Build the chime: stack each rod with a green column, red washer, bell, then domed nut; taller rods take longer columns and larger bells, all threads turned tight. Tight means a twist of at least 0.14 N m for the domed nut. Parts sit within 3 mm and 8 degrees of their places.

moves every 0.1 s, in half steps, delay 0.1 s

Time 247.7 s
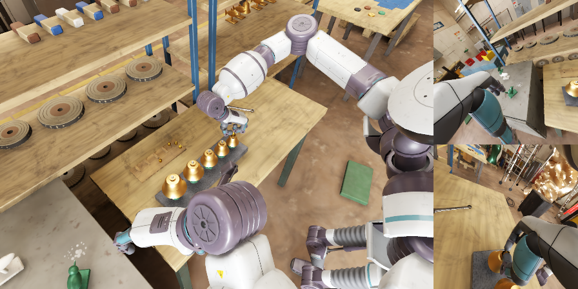C551 R527723448500600500598500519000t523543633i527570636m509555580e586630493 L477642297500600500599500490119t521514652i530370654m506370654e541645202

hold
hold
hold
hold
R498502498498516500500
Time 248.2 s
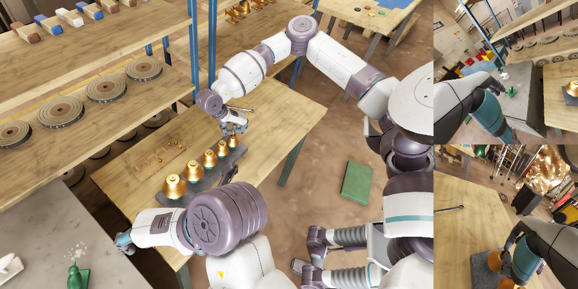C551 R527723448500600500599500511000t523543633i528570636m509555580e587631494 L478642297500600500599500490119t521514652i530370654m506370654e541646202

R498502498498530500500
R498502498500536500500
R498502498500536500500
R498500498500524500500
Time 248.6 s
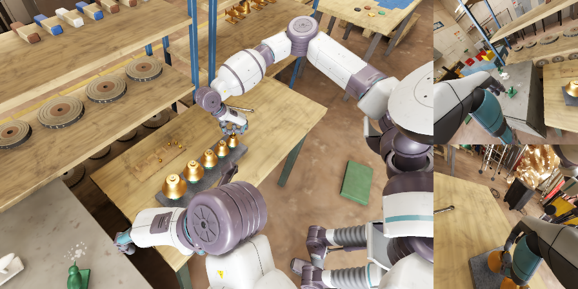C551 R526723448500600500600500494000t523543633i528570636m509555580e588632495 L478642297500600500599500490119t521514652i530370654m506370654e541646202

hold
Ri503480486m500501499
hold
hold
R498502498500518500500e505498503
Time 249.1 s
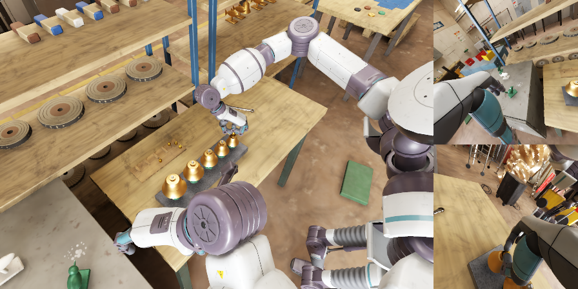C551 R526723448500600500599500484000t522543633i528570636m509556579e590633496 L478642297500600500599500490119t521514652i530370654m506370654e541646202

R498502498500534500500
R498500498500526500500
Rt506521490
R498502498500504502500
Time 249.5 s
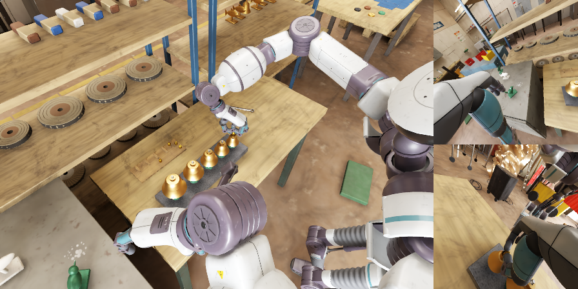C551 R526723448501600500595499470000t522543633i528570636m509556579e591633497 L478642297500600500599500490119t521514652i530370654m506370654e541646202

hold
hold
R500500500500500500500t507521489
hold
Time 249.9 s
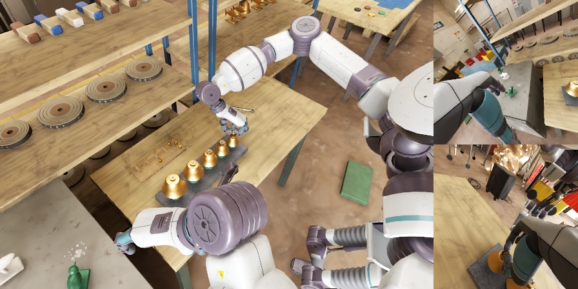C551 R526723448500600500595500468000t522543633i528570636m509556579e592633497 L478642297500600500599500490119t521514652i530370654m506370654e541646202

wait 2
R500500500500500500500
hold
Rt508521489
hold
Rt508520490
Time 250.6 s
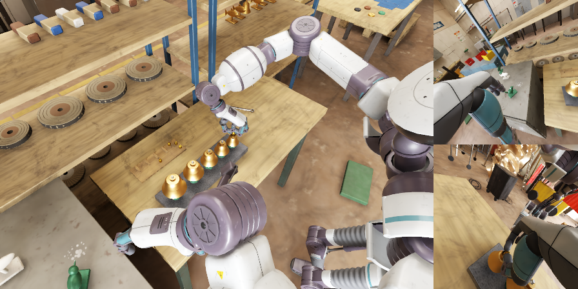C551 R526723448500600500595500469000t522543633i528570636m509556579e592633497 L477642297500600500599500490119t521514652i530370654m506370654e541646202

Rt504510496i501490494
R498502498t499500500i500499500
R498502498500500500500t500499500i500501500
R498502500498498500500
R498502500500486500500t500498500i500502500
R498502500500472500500t500498500i500502500
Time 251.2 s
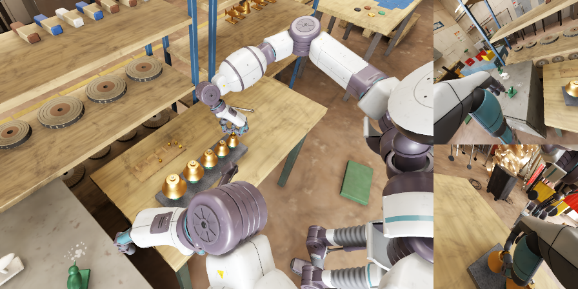C551 R526723448500600500595500470001t521542633i528571636m509556579e591633497 L478642297500600500599500490119t521514652i530370654m506370654e541646202

R500502500500464500500t500494500i499507500m500500501
R500500500500462500500t501493500i498511499m500499506
R500500500500462500500t502495500i498508499m500498509
R500500500502460500500t502499500i499503499m500498509
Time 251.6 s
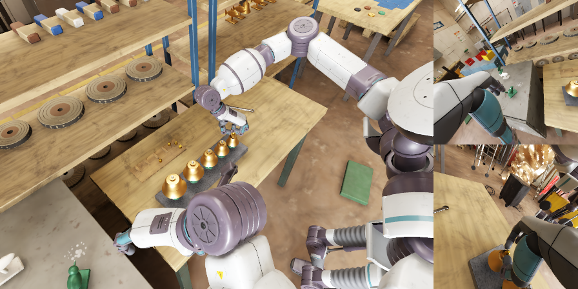C551 R526723448500600499600500493010t522537633i527578636m509556580e589633495 L477642297500600500599500490119t521514652i530370654m506370654e541646202

R500500500502470500500t502501500m500500507e490488492
Rm500500505
hold
Rm500500502
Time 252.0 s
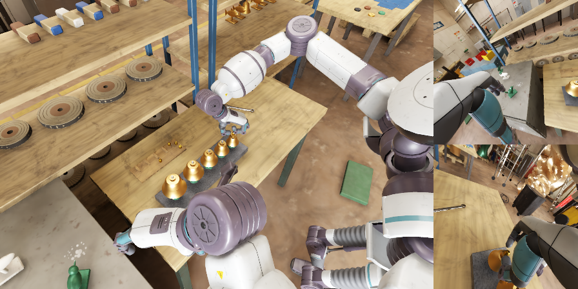C551 R526723448500600499599500514012t524536633i526581635m509554591e587631494 L477642297500600500599500490119t521514652i530370654m506370654e541646202

Rt500499500
Rt500503500i500496500
R502500500500502500500t500504500i500495500
R502500500500504500500i500495500
Rt500503500i501495500
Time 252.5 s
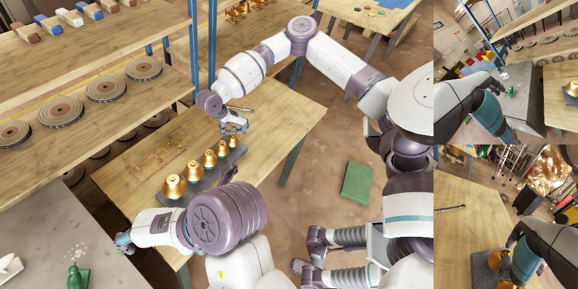C551 R526723448500600500599500513008t524538633i526578635m509554593e587631494 L477642297500600500599500490119t521514652i530370654m506370654e541646202

Ri501495500
Rt500502500i501495500
Rt500503500i500495500
Rt500504500i499500500
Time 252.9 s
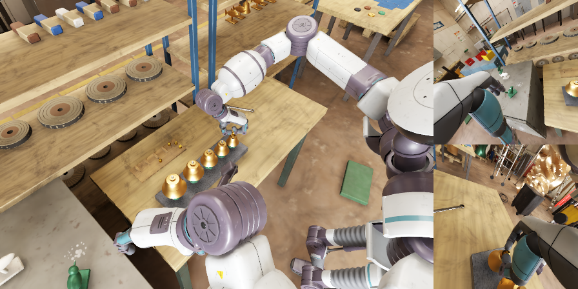C551 R526723448500600500599500512002t524541633i527571636m509554593e587631494 L477642297500600500599500490119t521514652i530370654m506370654e541646202

Rt500504500i500501500
Rt500504498i501495498
Rt502511494i503487493m500500496
Rt503518489i504480488
Rt503520488i504480487m500500496
Rt502521488i503479487m500500496
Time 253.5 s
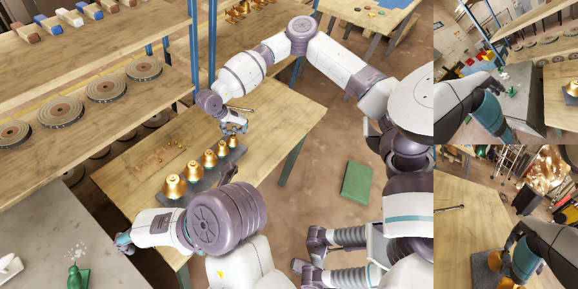C551 R526723448500600500599500511000t525543634i528571636m509555590e587631494 L477642297500600500599500490119t521514652i530370654m506370654e541646202

Rm500500496
Rm500500496
Rt503521488m500500496
hold
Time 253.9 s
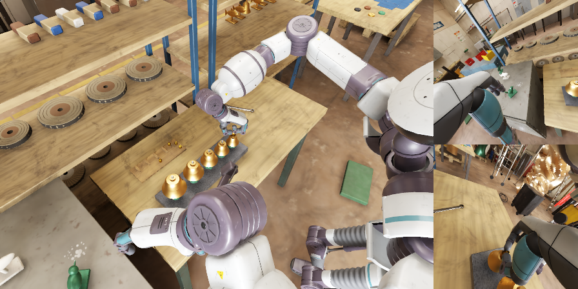C551 R526723448500600500599500511000t524543634i528570636m509555585e587631494 L478642297500600500599500490119t521514652i530370654m506370654e541646202

Rm500500496
hold
hold
R498502500500512498500m500501498
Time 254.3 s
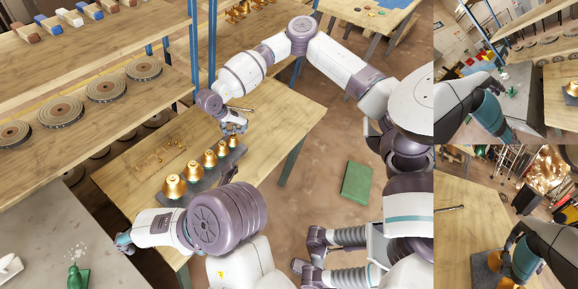C551 R526723448500600500599500511000t524543634i528570636m509555580e587631494 L478642297500600500599500490119t521514652i530370654m506370654e541646202

R498502500500534498500
R500502500500536500500
hold
hold
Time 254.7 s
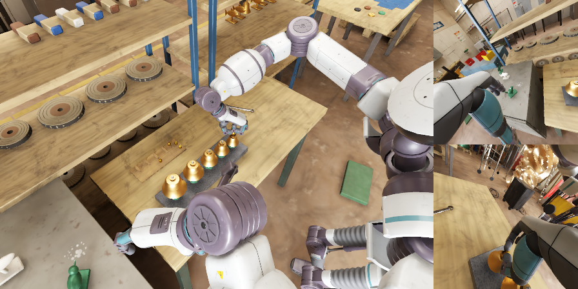C551 R526723448500600500600500494000t523543634i529570636m509556578e588633495 L477642297500600500599500490119t521514652i530370654m506370654e541646202

hold
hold
hold
R498502500500524500500
R498500498500542500500
